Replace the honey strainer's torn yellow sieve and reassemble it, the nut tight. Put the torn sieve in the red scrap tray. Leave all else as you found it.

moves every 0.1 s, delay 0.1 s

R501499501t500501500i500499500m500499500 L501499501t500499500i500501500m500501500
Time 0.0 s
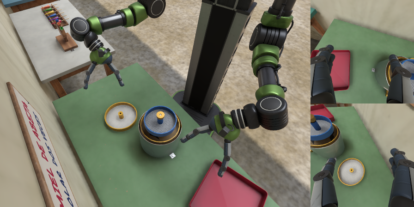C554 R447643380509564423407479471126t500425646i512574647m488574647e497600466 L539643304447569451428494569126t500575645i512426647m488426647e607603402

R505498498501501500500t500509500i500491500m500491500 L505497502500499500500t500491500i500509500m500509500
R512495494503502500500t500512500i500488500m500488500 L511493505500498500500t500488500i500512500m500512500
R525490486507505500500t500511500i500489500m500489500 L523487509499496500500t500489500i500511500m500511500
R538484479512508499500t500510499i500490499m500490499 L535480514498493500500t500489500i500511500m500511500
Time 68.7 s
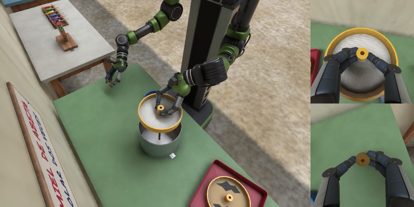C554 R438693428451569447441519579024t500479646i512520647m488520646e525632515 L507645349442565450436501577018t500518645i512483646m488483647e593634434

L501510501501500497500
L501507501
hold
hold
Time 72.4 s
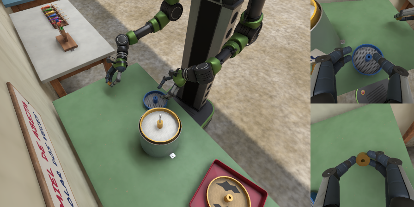C554 R438693428451569447441519579024t500479646i512520647m488520646e525632515 L508684404427566481475500597050t500534645i512467647m488467647e615629453

L493521509
L497511504
hold
hold
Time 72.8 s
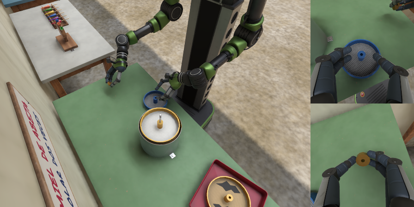C554 R438693428451569447441519579024t500479646i512520647m488520646e525632515 L506691407427566485480500598050t500534645i512467647m488467647e614629451

hold
L499505500t500496500i500504500m500505500
L497512500t500495500i500505500
L494522499t500495500i500505500m500506500
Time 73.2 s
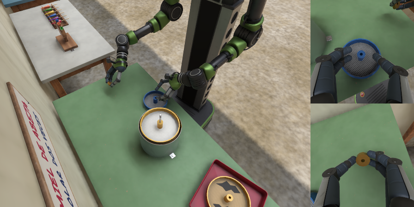C554 R438693428451569447441519579024t500479646i512520647m488520646e525632515 L505692407427566485480500598045t500532645i512470647m488470647e614630450

L492529499t500495500i500505500m500506500
L493528499t500495500i500505500m500506500
L494522499t500495500i500505500m500506500
L497512500500499500500t500495500i500505500m500506500
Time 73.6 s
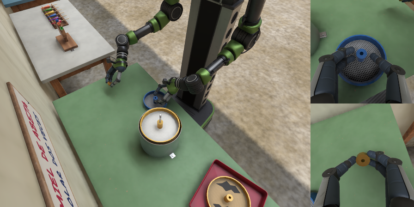C554 R438693428451569447441519579024t500479646i512520647m488520646e525632515 L503702407427566485480500598033t500526645i512475647m488477647e610631447

L499505500500498500500t500495500i500505500m500506500
Lt500495500i500505500m500506500
L501500501500498500500t500495500i500505500m500506500
Lt500495500i500505500m500506500
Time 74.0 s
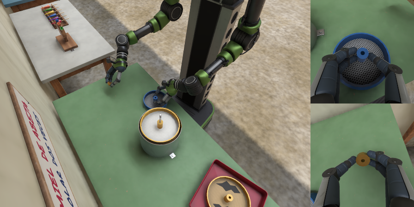C554 R438693428451569447441519579024t500479646i512520647m488520646e525632515 L502703407427566483478500598022t500520646i512481647m488482647e610631446

Lt500501500i500505500m500501499
Lt500501500i500505500
Lt500498499i500501499m500504498
Lt500492498i500502499m500506499
Lt500488496i500504498m500509498
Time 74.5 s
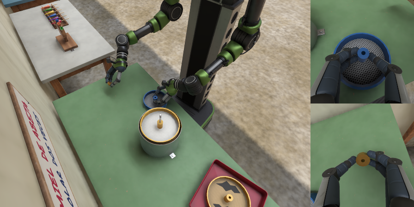C554 R438693428451569447441519579024t500479646i512520647m488520646e525632515 L502703407427566483477500597019t500520646i512484647m488484647e610631446

L500496501t500488496i500507498m500510497
L500489500
L500477500500499500500
L501463498500497500500
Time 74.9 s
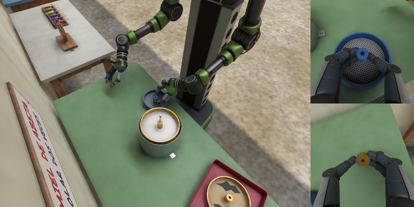C554 R438693428451569447441519579024t500479646i512520647m488520646e525632515 L502700407427566483477500597017t500518645i512484647m488484647e611631447

L501448496500495500500m500511496
L502438492500493500500
L501432487500491501500
L502431481500490501500
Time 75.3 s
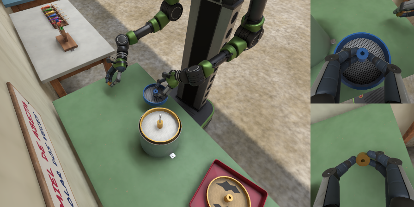C554 R438693428451569447441519579024t500479646i512520647m488520646e525632515 L503682404429567478470500595017t500518645i512484647m488484647e616629450

L502432474500489501500
L503434468500488500500
L503438461500487500500
L503443455500487500500
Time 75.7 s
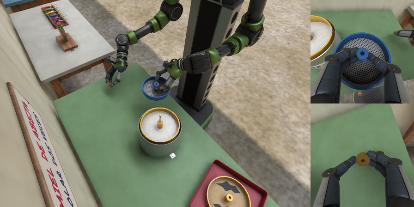C554 R438693428451569447441519579024t500479646i512520647m488520646e525632515 L503660394432567469458500591017t500518645i512484647m488484647e614629452

L504449449499488500500
L504455444499488500500
L505462439499488500500
L505470435500489500500
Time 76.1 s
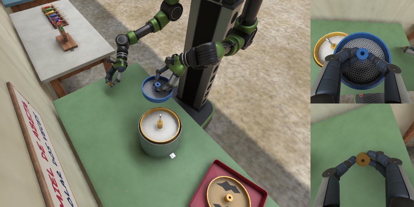C554 R438693428451569447441519579024t500479646i512520647m488520646e525632515 L505644376437567459446500584017t500518645i512484647m488484647e603632446

L506480435500490500500
L506491438500492500500
L505503449500493500500
L504512464
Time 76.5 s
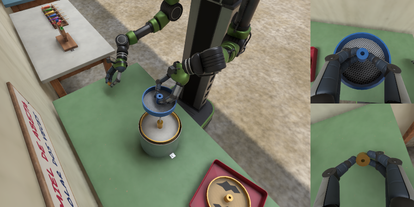C554 R437693428451569447441519579024t500479646i512520647m488520646e525632515 L506640355442567454438499578017t500518645i512484647m488484647e593634434

L503514480499497500500
L502510492
L501505498
Ri500492498m500493498
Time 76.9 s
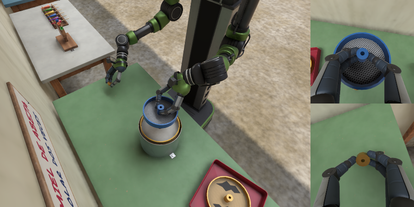C554 R438693428451569447441519579024t500479646i512520647m488520646e525632515 L507644349443566452436500577017t500518645i512484647m488484647e592634433

hold
hold
hold
L501502501499500498500
L501506501499500496500t500491497i500507497
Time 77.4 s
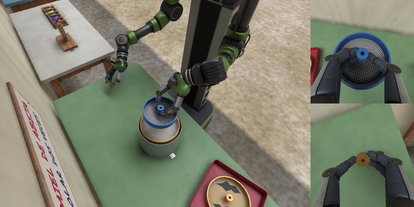C554 R438693428451569447441519579024t500479646i512520647m488520646e525632515 L507644349443567452436500576017t500518645i512484647m488484647e592634433

L501509501499500496500
L501509501
L500506501
hold
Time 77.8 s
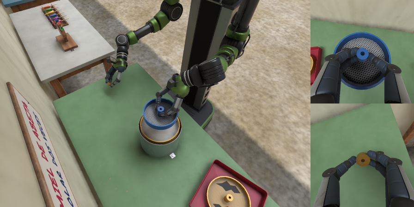C554 R438693428451569447441519579024t500479646i512520647m488520646e525632515 L507647349446568451436503576017t500519645i512485646m488484647e592634433

hold
L501499501
hold
hold
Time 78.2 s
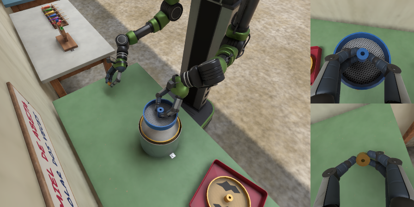C554 R438693428451569447441519579024t500479646i512520647m488520646e525632515 L507648349446568451436503576017t500519645i512485646m488484647e592634433

L501507501
L501515501i500506498m500512495
L501526501
L501531501
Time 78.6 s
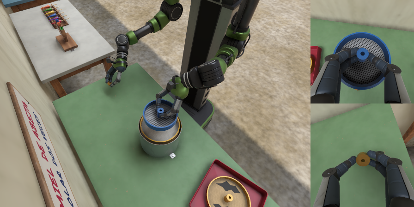C554 R438693428451569447441519579024t500479646i512520647m488520646e525632515 L507651349446568451436503576017t500519645i512485646m488484647e593634434

L501529501
L501521501
L501511501
hold
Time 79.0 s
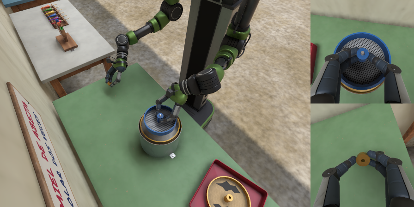C554 R438693428451569447441519579024t500479646i512520647m488520646e525632515 L507660349446568451436503576017t500519645i512485646m488484647e594634436

hold
L500499501
hold
hold
R504493496500499500500 L501500501500499500500t500496499i500503499m500506498
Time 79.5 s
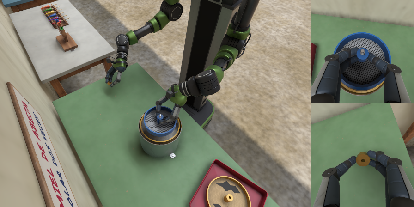C554 R438693428451569447441519579024t500479646i512520647m488520646e525632515 L507661349446568451436503576017t500519645i512485646m488484647e594634435

R510486490500496499500 L501499501t500501500i500501500m500501500
R519477478501492497500 L502498502t500502500i500498500m500499500
R528470468503488495500 L503495504t500502500i500497500m500497500
R537465457505483492500 L507490507t500503500i500496500m500496500
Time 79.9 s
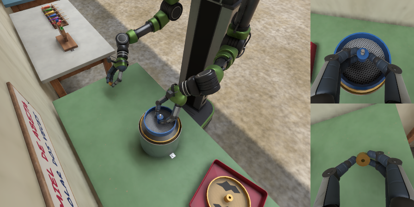C554 R443687422456571444436520575024t500479646i512520647m488520646e523632516 L507660349446568451435503576022t500521645i512483647m488482647e594634436

R542462451507479490500t500510497i500490497 L512485508500499500500t500507500i500491500m500490500
R545462447509476489500t500512496i500489496m500492497 L519484506500497500500t500508500i500487500m500489500
R546462445512474490500t500513495i500488496m500491497 L524485501500496501500i500490500
R547463444515474490500t500514495m500490497 L528488496500494501500i500495500
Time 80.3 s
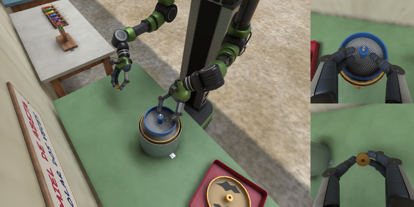C554 R457675404479580443422521559024t500479645i512520647m488520646e513634510 L512655351447568449433503574040t500529646i512471647m488472647e596634440

R548463443518474491500 L530490492500493501500
R548464443520474493500i500487496 L536490488499490501500i500501500
R549464442521475495500 L543489485499487502500
R549465442522477498500 L553488481499484503500
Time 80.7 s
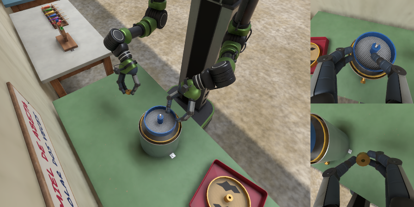C554 R474664385501591459409517538023t500479645i512520647m488520646e499632489 L524652347452567444426503567042t500530646i512471647m488471647e597633444

R550465441522480500500 L560487478499481503500
R551467441521482502500 L561487477499482503500
R551468442520485504500 L556488478498484502500
R550471444517487505500 L545491483499488502500
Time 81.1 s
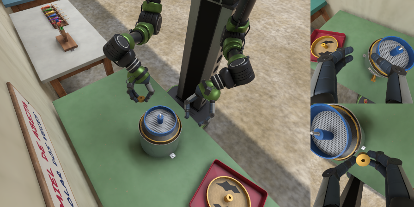C554 R490653366505599484402509520023t500479645i512520647m488520646e495620459 L543648339461565435414500551042t500530646i512471647m488471647e595632449

R547475448514490505500 L532494488499492501500
R539483457510493504500 L518496494
R529490469506496503500 L508498498
R517496483503498502500
